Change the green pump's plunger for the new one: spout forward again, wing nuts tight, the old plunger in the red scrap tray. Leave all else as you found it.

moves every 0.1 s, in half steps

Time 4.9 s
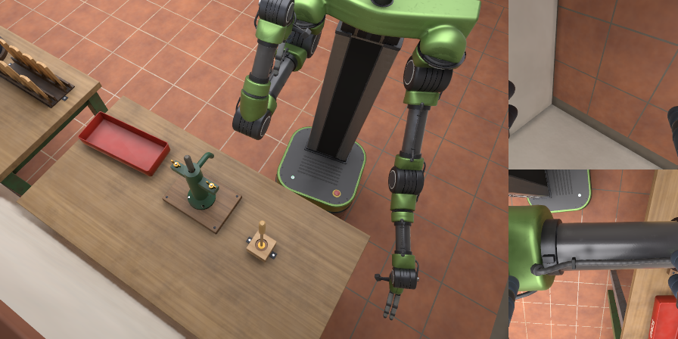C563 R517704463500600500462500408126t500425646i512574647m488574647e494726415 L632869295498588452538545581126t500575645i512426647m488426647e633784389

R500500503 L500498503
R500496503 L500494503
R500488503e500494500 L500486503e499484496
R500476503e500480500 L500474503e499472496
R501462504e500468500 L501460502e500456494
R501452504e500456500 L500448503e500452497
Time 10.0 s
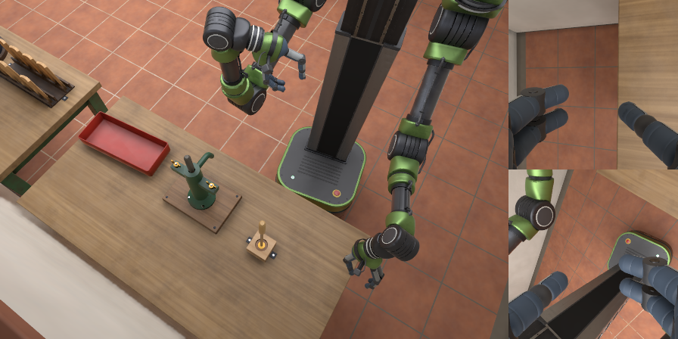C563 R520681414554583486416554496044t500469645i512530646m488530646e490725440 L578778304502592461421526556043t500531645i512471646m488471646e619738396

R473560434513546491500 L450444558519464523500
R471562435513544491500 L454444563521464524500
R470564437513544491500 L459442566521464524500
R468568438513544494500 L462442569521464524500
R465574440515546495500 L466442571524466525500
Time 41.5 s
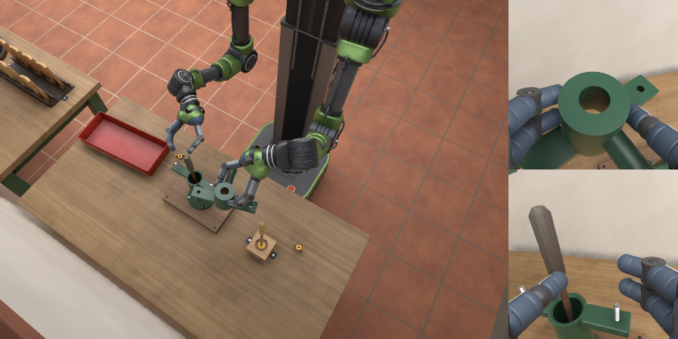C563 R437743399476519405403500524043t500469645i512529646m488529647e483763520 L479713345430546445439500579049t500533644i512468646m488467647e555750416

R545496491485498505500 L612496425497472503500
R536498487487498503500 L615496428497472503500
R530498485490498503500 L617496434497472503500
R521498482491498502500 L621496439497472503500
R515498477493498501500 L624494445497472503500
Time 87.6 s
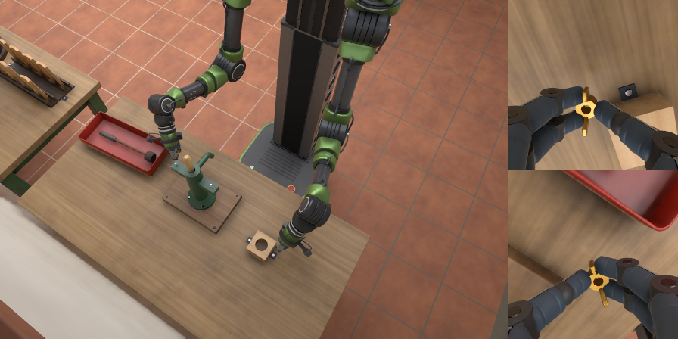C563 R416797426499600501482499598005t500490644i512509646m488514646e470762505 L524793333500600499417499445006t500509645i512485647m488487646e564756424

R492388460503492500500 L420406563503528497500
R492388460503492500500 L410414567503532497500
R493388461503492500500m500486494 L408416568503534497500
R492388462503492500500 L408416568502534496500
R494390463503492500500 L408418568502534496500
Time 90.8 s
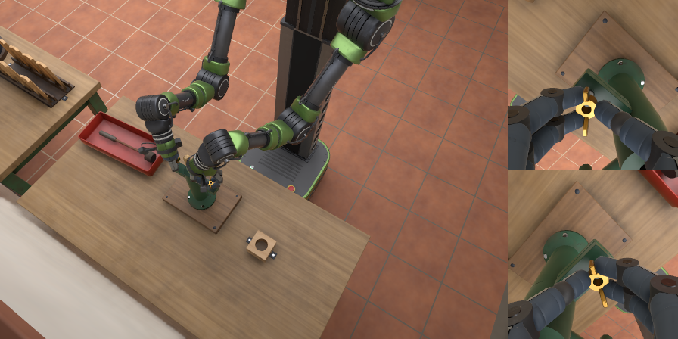C563 R428756393499600505470495595005t500490645i512509646m488514646e457747471 L458755373505600500400505496006t500510645i512486646m488487646e530743422

R501510502 L501506502
L501508502
L503508503
hold
hold
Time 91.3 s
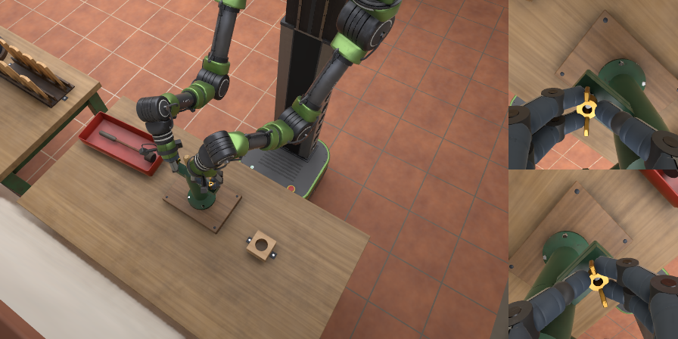C563 R428757393499600505470495595005t500489645i512509646m488514646e457747471 L458757374505600500400505496006t500510645i512486646m488487646e531744422

hold
R503502500 L501502502
R501506502 L501506502
R501510502 L503510500
R501510502 L503512500
hold
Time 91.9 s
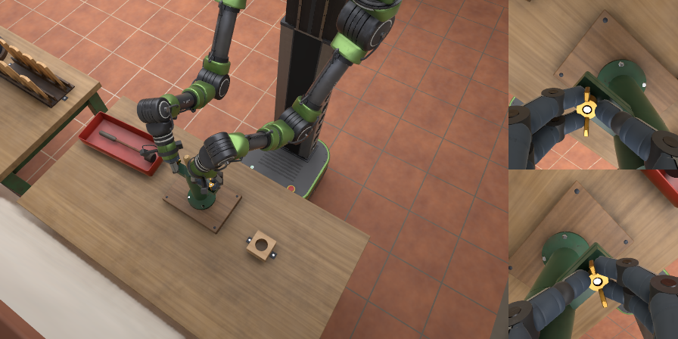C563 R428759393499600505470495595005t500489645i512509646m488514646e458748472 L458759373505600500400505496006t500510645i512486646m488487646e531744422

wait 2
Rt500510496i500493497m500489495 Lt500489496i500511496m500508497
Rt500503499i500498499m500496499 Lt500496499i500504499m500503499
Rt500499500i500501500m500501500 Lt500501500i500499500m500499500
R501500502t500498500i500502500m500502500 Lt500502500i500498500m500498500
Rt500497500i500503500m500503500 Lt500503500i500497500m500497500
Rt500496500i500504500m500504500 Lt500504500i500496500m500496500
Rt500487500i500517500m500514500 Lt500515500i500487500m500487500
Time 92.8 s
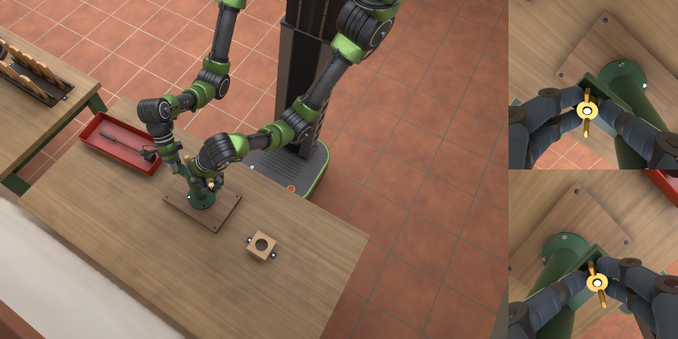C563 R428759393499600505470495595013t500485645i512512646m488517646e458748472 L458759373505600500400505496014t500514646i512483647m488483647e531744423

Rt500484500i500523500m500517500 Lt500518500i500483500m500481500
Ri500516500m500511500 Li500489500m500487500
Rt500493500i500507500m500504500 Lm500495500
hold
hold
R501498502 L503498503m500501500
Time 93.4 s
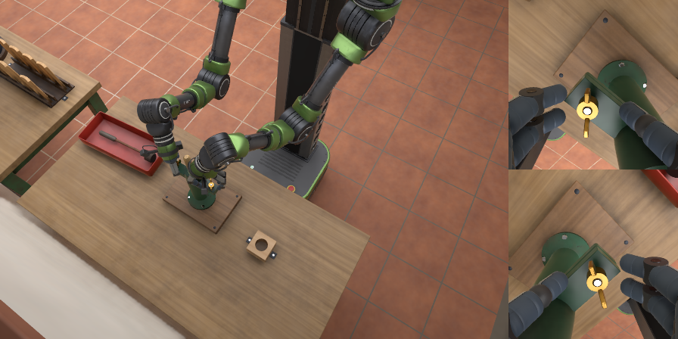C563 R428759393499600505470495595045t500469645i512531646m488531646e458748472 L458759373505600500400505496046t500532646i512469647m488469647e531744423

R494494508497500500500t500499500 L512494508500500503500
R485490516494500500500 L522492513500500506500
R480488523493500498500 L531490518499500508500
R477490525492500497500 L532490522499500508500
R475494524 L532494522
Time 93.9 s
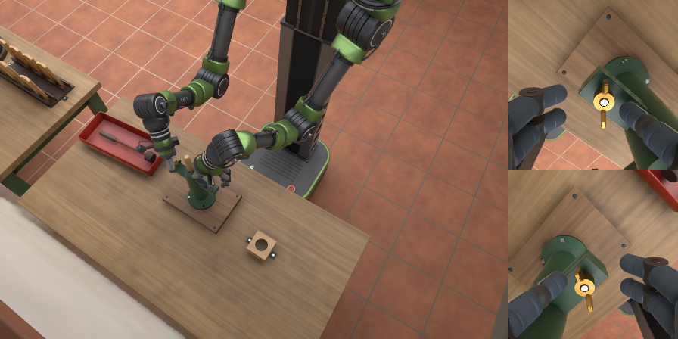C563 R425758395500600501470499595045t500468645i512531646m488531646e456749474 L462758376501600500400501496046t500532646i512469647m488469647e535747425

R472496526 L534498521
R479498534 L540500513501500502500
R486500546 L547500502
R507500549t500502500 L548500485t500497499
R526500546t500503500 L539498469
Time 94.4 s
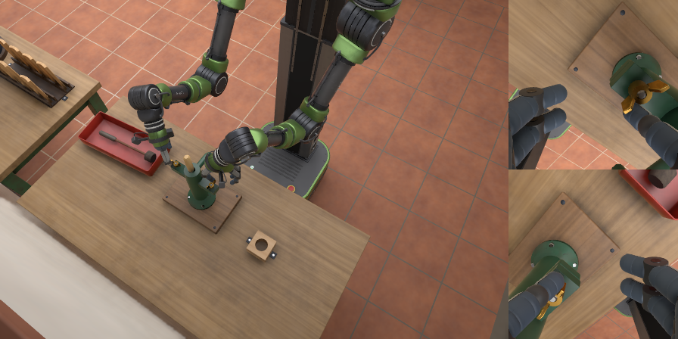C563 R421758403500600500470500595048t500466646i512531646m488531646e455751479 L470758378499600500400500496049t500535646i512469647m488469647e541751427

R543498529t500504500 L521498453t500495499
R552500508t500504500 L500498448
R549500484t500503500 L478500456
R540500466 L461500470
R519500455t500499500 L452500493t500502500
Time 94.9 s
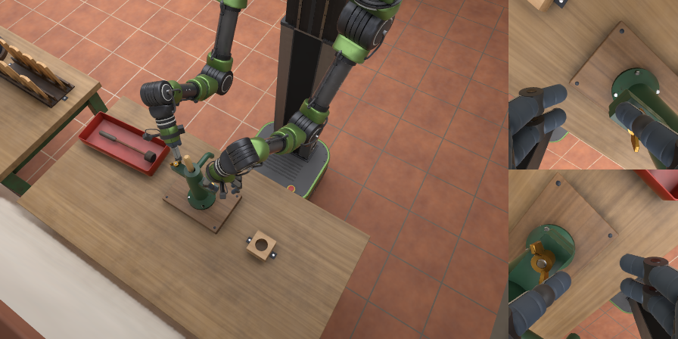C563 R429758404500600500470500596041t500472645i512531646m488531646e460753481 L470758369500600500400500496042t500528645i512469647m488469647e539748422

R500500450t500497500 L453500516
R476500460t500496500 L466500537t500504501
R461498473t500495500 L482500550t500505501
R452498496t500495500 L507500552t500505501
R453498516t500496500 L526498546
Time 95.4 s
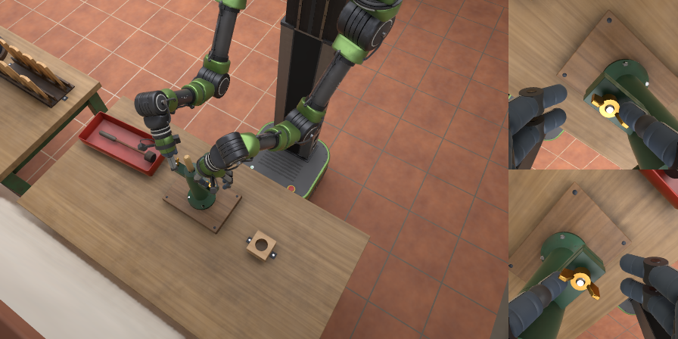C563 R425758396500600500470500595046t500468645i512531646m488531646e457749475 L463758375500600500400500495046t500532646i512469647m488469647e536748425

R466498537t500498501 L544498530t500502500
R482498550t500501501 L552498511t500499500
R507500552 L548500485
R528500545t500505500 L540500466t500495500
R543500526t500506499 L519500452t500494499
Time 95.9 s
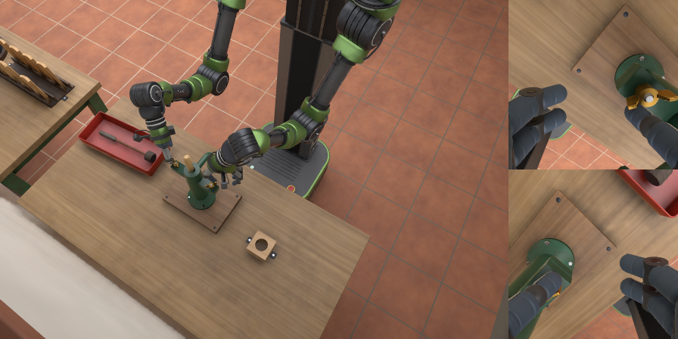C563 R422758405500600499470501595050t500464646i512531646m488531646e456752481 L472758377499600500400499496050t500536646i512469647m488469647e541751427

R552500506t500506499 L499500443t500494499
R550500481 L477500454
R541500465 L460500471
R519500455 L452500496t500502501
R498500452 L453500519t500503501
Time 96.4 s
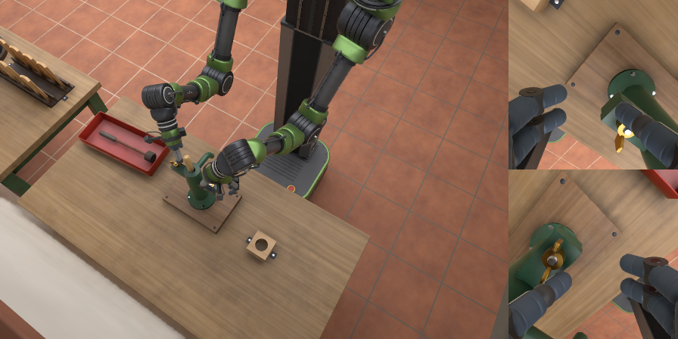C563 R430758402500600500470500595041t500473645i512531646m488531646e460752480 L467758369500600501400500496042t500528645i512469647m488469647e537747421

R475500461t500496500 L467500539t500504501
R459498474t500495501 L485500550t500505501
R452498496t500495501 L509500550
R453498519 L528498545t500503500
R467500539t500499500 L545500528
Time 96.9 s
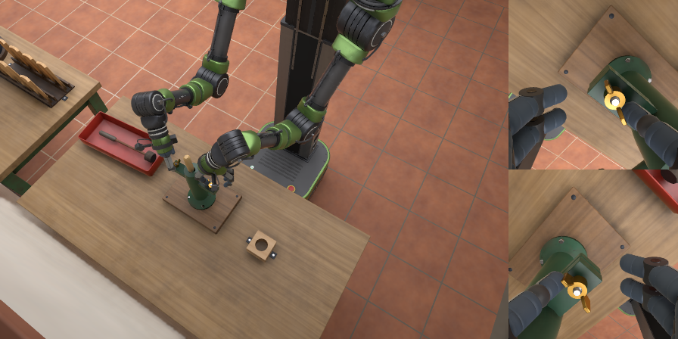C563 R423758397501600500470500595048t500466646i512531646m488531646e456749476 L465759377500600500400500495048t500534646i512469647m488469647e538749426

R485498550 L552498508
R509498550t500502499 L549500484t500497499
R529498543t500504499 L538498465t500495499
R545500525 L517500452t500494499
R552500506t500505500 L496500446
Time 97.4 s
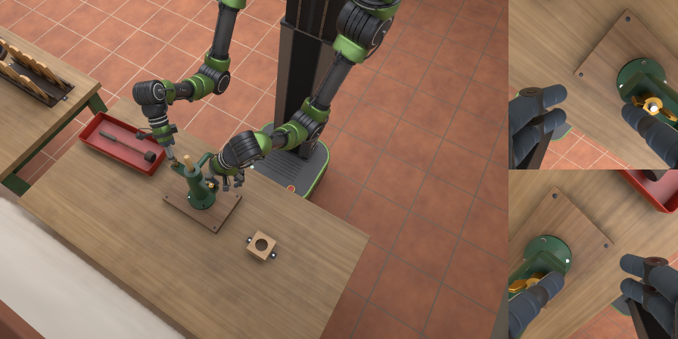C563 R424758406500600499470501596047t500467645i512531646m488531646e458753482 L472758374500600500400500496047t500533645i512469647m488469647e542751425

R550500481 L475500455
R538500465 L460500471
R518500453 L453500498t500502501
R497500450t500497500 L454500521
R475500461 L468498540t500504501
